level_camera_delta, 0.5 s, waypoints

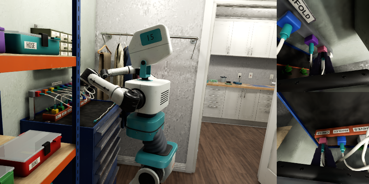R -427 336 1644, -61 71 34, -49 0 -87, 12. L -524 264 1579, -62 27 74, 5 -93 37, 11. Base. Camera 427, 1 18 98, 100 -6 0

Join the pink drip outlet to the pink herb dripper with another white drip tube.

R502492497500500501513 L507498498501501500514 B500500500
